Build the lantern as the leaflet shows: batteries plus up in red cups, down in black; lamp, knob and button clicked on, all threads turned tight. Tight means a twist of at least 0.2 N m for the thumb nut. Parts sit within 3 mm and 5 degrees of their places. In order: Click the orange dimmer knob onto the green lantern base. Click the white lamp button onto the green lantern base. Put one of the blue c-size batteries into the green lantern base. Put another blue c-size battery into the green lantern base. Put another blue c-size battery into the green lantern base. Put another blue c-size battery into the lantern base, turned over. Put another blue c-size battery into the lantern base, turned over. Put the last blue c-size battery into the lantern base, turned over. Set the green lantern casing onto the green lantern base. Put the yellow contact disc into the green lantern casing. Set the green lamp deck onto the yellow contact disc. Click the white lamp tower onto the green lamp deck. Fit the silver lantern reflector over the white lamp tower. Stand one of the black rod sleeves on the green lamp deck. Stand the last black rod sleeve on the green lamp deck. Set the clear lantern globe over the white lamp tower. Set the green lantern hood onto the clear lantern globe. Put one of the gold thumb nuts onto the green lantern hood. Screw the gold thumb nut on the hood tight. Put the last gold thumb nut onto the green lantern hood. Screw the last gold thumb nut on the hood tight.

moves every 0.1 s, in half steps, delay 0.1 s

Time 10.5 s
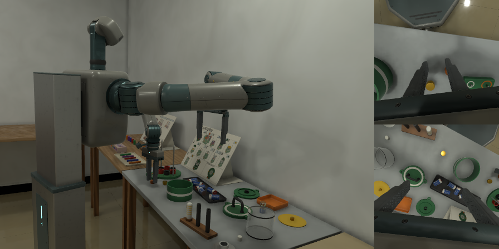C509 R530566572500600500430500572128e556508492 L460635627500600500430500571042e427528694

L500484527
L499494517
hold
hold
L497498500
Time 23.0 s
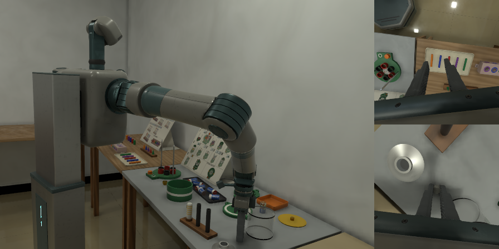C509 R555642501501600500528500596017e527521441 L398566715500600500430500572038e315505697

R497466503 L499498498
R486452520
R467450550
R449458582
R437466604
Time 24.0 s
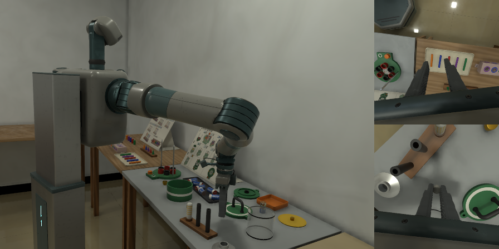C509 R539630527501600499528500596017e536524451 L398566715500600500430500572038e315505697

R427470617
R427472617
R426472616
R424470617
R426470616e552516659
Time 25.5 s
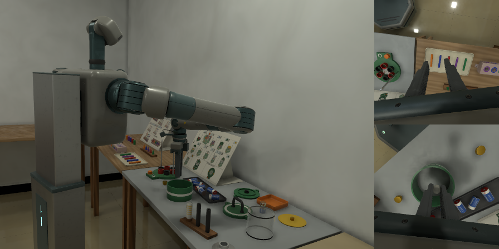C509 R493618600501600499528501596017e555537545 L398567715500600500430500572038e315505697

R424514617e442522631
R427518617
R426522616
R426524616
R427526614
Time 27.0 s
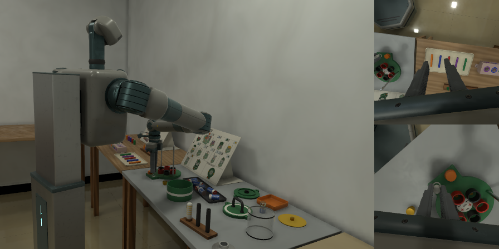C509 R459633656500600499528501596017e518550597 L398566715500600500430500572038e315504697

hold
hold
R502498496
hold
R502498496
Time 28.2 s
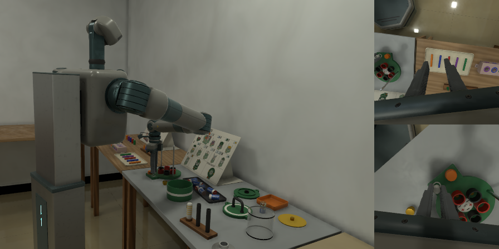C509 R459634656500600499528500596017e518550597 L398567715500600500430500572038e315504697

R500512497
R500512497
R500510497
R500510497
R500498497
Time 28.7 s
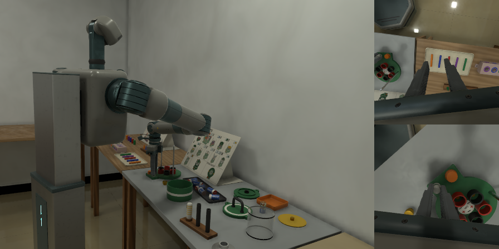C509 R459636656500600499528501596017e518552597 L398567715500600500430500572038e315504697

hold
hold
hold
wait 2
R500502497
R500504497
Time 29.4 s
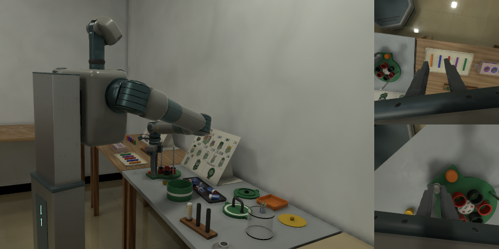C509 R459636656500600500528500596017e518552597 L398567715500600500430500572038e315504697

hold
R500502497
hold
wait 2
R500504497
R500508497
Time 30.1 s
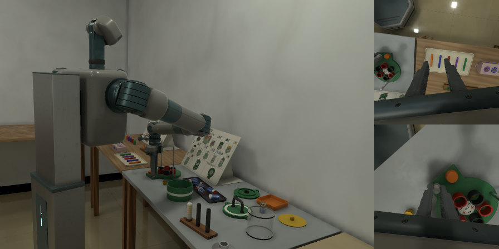C509 R459637656500600500528500596017e518552597 L398567715500600500430500572038e315504697

R500512497
R500512497
R500514497
hold
hold
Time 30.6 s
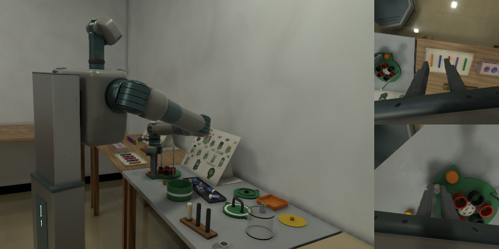C509 R459638656500600500528500596017e517553597 L398566715500600500430500572038e315504697

R502504496
R502496496
R502494496
hold
hold
R500498497
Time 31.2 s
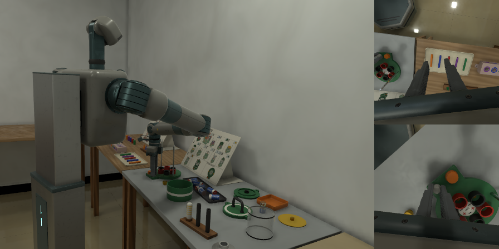C509 R459638656500600500528500596017e518553597 L398567716500600500430500572038e315504697

R499500498500500500513
R499500498
hold
hold
R500496497
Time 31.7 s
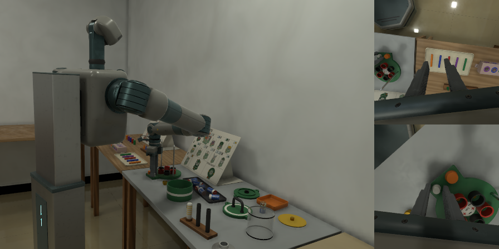C509 R459638656500600499528501596030e518553597 L398567715500600500430500572038e315504697

R500478497
R503456495
R514436488498506501500
R527426473496516501500
R550422456491526502500
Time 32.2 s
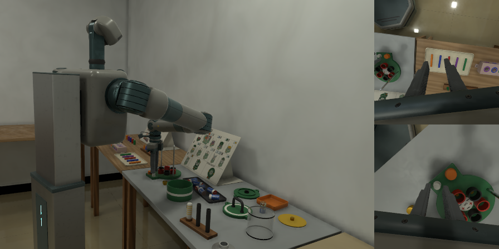C509 R460632655500600499529501596030e519550597 L398567715500600500430500572038e315504697

R568422441490532504500
R584434429488536505500
R593450421490538506500
R597470417490538506500
R602484413488538508500
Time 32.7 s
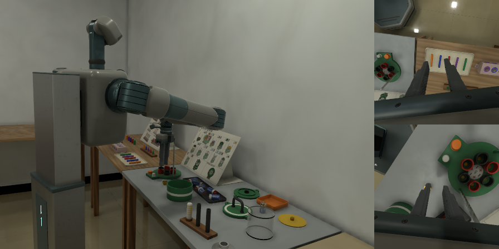C509 R475618643496600493551508586030e533542586 L398567715500600500430500572038e315504697

R602496413488538508500
R602504413488538508500
R599510413491538508500
R601512414491536508500
R601514414492536509500
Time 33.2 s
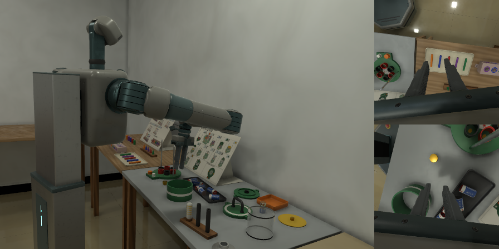C509 R497618626488599489571517568030e547542563 L398567715500600500430500572038e315505697

R601514414492536509500
R601516414492538509500
R599518416492538509500
R593522424495538510500
R579526433495536510500e510502414
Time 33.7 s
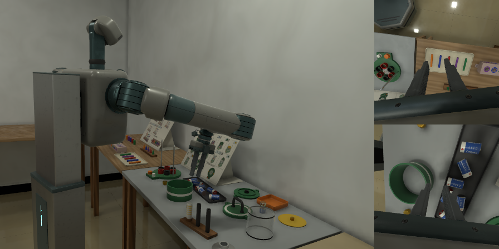C509 R517622609477597488585526546030e555543538 L398566715500600500430500572038e315505697

R555534454497524505500
R532538472
R512532487500504500500
hold
hold
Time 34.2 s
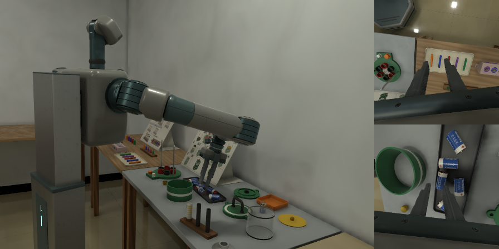C509 R527628601472596490589530533030e556545526 L398567715500600500430500572038e315504697

hold
hold
R497514497500504500500
R496530495500508500500
R496544495
R497546497
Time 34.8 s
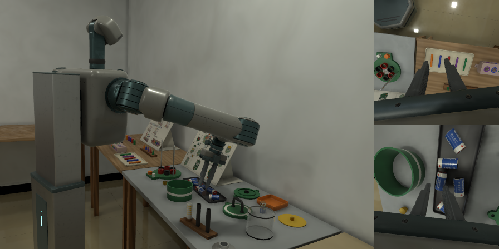C509 R526631601472596490590529532030e556546525 L398567715500600500430500572038e315504697

R499542498
R499538498
R500524497
R500512497
hold
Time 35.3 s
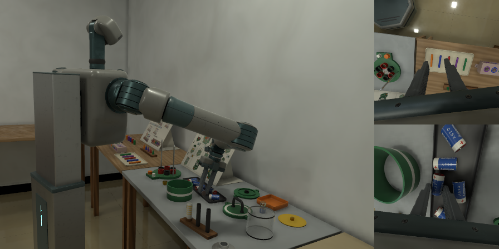C509 R526639601472596491591530530030e554550526 L398567715500600500430500572038e315504697

hold
hold
R500498497500500500470
hold
hold
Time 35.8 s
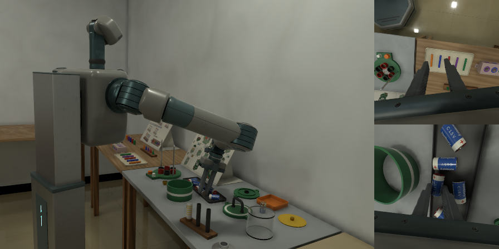C509 R526640601472596491591529530025e554551526 L398567715500600500430500572038e315504697

hold
R500486500 L513496491497500497503
R498464501 L537496478490498495500
R500440516507496499500 L569494463486496493500
R500422540521490500500 L598494448484494490500
R499410565534484502500 L619492441482494489500
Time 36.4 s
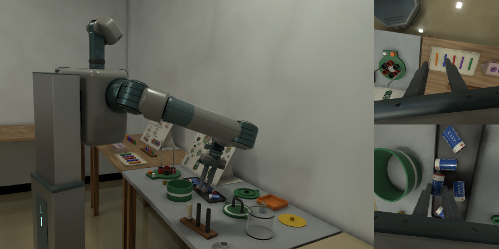C509 R526634602473596492591528532025e555549526 L405566712503600495430505571041e318503698

R498402582541482504500 L629492435482494489500e597464535
R497394593545482506500 L632492435481494487500e601462531
R498392598546482507500e507474502 L633492434482494486500
R495392597548482509500e505478506 L633492434482492486500
R495390597548482509500 L633492434482492486500
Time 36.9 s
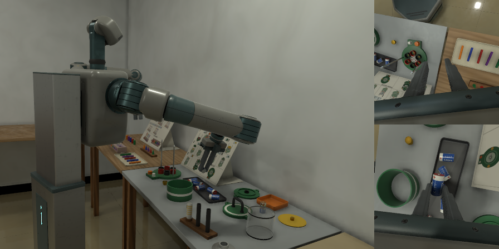C509 R526614620469594516584519550025e557543525 L431565700511598483427519566041e337495705

R492388597547484512500 L633490434482492486500
R492388597547486514500 L635490435482492486500
R492388597546486516500 L635490435482492486500e606494511
R492388594546486519500 L635490435484492485500e607496507
R491394587546486519500 L633490436484492485500e605500504
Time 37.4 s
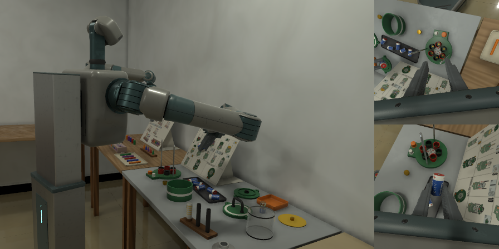C509 R524591641458581541577508564025e557541527 L459564687520594472426533559041e358492709

R492408573545488521500 L633490436484492485500e605506501
R494432553537490518500 L633490436484492485500e606510497
R497460530525496513500 L633490436484492485500e604514494
R496482511511498506500 L635490435485492483500e606516490
L633490436485490483500e603520487
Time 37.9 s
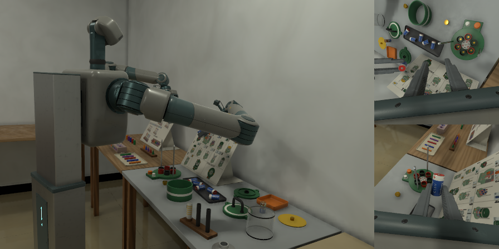C509 R523576653445563556571500570025e556545531 L487562674530588463427546550041e380492709

L632490438485490483500e600522484
R499498498 L626490443485490483500e593526482
L607498449488492486500
L579510457491494489500
L549516471
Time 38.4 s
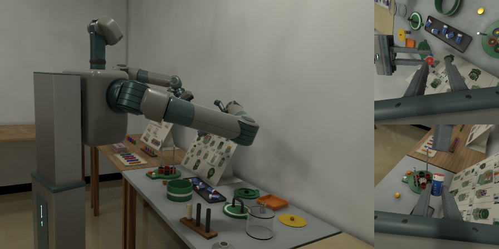C509 R523576653445562556571500570025e556545531 L512561663540581457429557541041e400496705

hold
hold
L499498498
hold
hold
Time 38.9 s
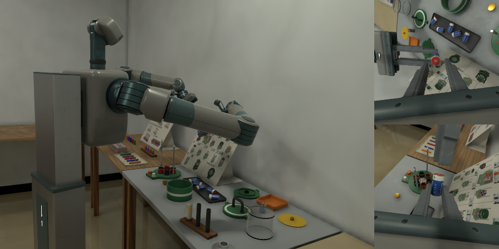C509 R523576653445562556571500570025e556545531 L517563660543579456430560539041e405499704

hold
hold
R494498500
hold
R494498500
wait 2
L505510490500498497500
L512520484
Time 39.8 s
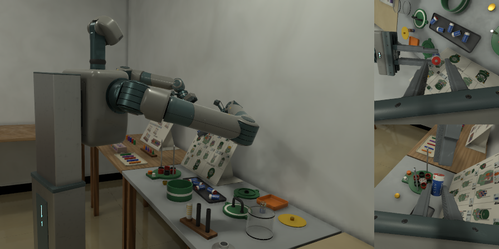C509 R523576654445562556571500570025e556545531 L517563660543579456430560539041e405499704

L516530478
L518530479
L517532480
L514528482
L508518488
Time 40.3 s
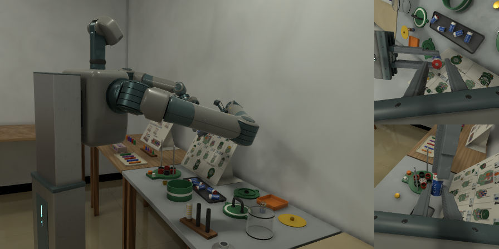C509 R523576654445562556571500570025e556545531 L520569656544579456430560539041e408501703

hold
hold
hold
L497498497500500500460
hold
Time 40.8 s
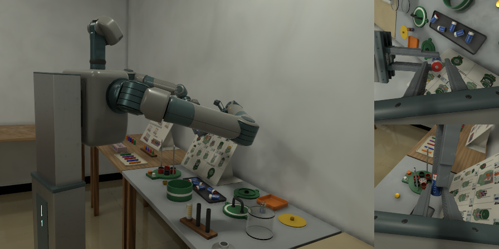C509 R523576654445562556571500570025e556545531 L522572655544579456430560538041e410503703

hold
hold
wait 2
R497498500500500500512
hold
hold
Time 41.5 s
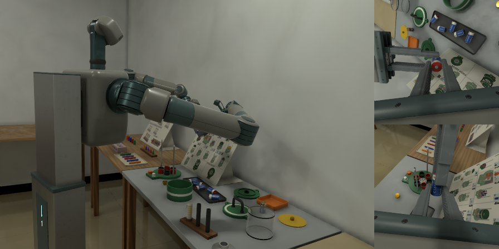C509 R523576653445562556571500570037e556545531 L522572655544579456430560538025e410503703

hold
R503492492 L492490507e497494500
R516480478 L483474515
R523486459496494495500 L469478522505500503500
R522508441486484491500 L452508527512498511500
R518536426478474484500 L440550529520496520500
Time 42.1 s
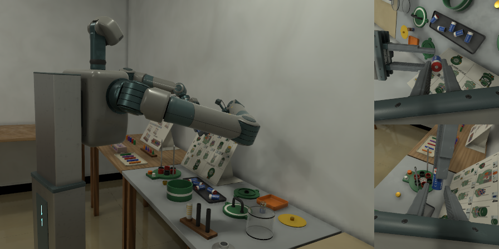C509 R525574651445562556571500571037e556544529 L520569657544579457430560539025e408500703

R515558417473468481500 L433586530524494527500
R516568412472466480500 L429606528526494530500e523482487
R516572409472466477500 L426616525528492532500e529484485
R517572408472466477494 L426614525529492530500e537484481
R517572408473466476500 L425614523529490530500e545494479
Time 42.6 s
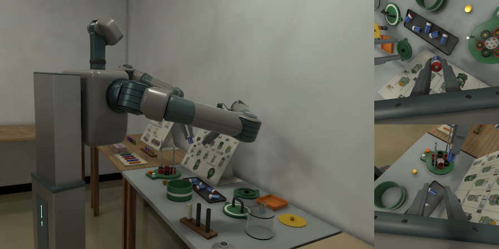C509 R529585635444577532555505583037e557541528 L507586663530591471420541544025e408496702

R519572409472466474500 L425614526529490530500e548508479
R519572409473468473500 L425614526528490532500e542534487
R520570411473468473500 L429608525526490530500e540556491
R520570411475468471500 L438598520525488529500e539570493
R521568412476468470500 L452582515520490523500
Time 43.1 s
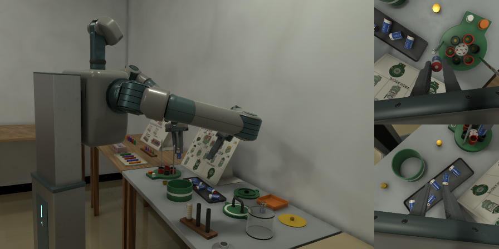C509 R534601616455589505536513592031e557540527 L492610668510599491411513543025e416499699

R521568412476468470500 L471568509
R523566411477470467500 L486546505
R524566412477470467500 L493526501
R522564419479470467500
R522560428481470466500
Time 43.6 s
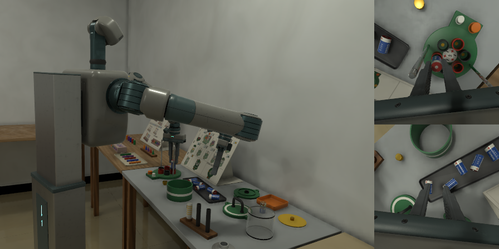C509 R539615598477596482519523596031e557540525 L486623670500600500408500540025e421508698

R516556446486476472500
R511552467491486481500
R504542483
hold
hold
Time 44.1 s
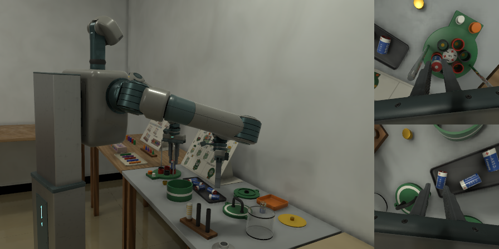C509 R542627587497596471509529595031e557544525 L486623670501600500408500540025e421508698

R497500500
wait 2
R497500500 L497500500
R499506498 L497504500
R499510498500502500500 L497508500
R499512498 L497510500e503520500
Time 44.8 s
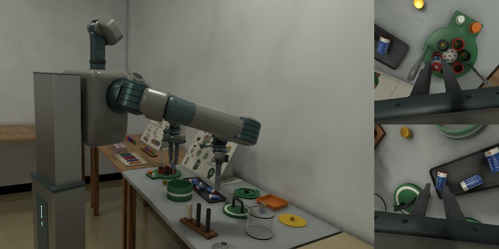C509 R542629587497596471509529595031e556545525 L486624670501600500408500540025e421508698

R497512500 L497512500e501528502
R496512498500502500500 L497512500e494532505
R496514498e498504507 L498512501e494532502
R497514497 L497510500e497524503
R499512498 L497510500e504522499
